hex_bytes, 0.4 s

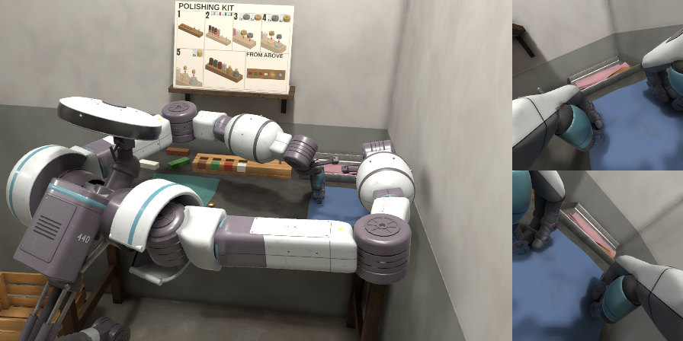R 412 759 1391, 20 98 -1, 17 -3 98, 6, tips 22 43 153, 30 72 156, 6 68 155. L 232 759 1425, 21 98 2, -15 5 -99, 5, tips 21 -46 154, 30 -72 155, 6 -70 154. Base. Camera 1582, 1 43 91, 100 -3 0

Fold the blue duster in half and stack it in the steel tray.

7F77ED7B6800800800AF580474F8008008FC7FB8008F87FF7FF81C79E800800800B0D8018E27FB8007317FC8027247FA800800800
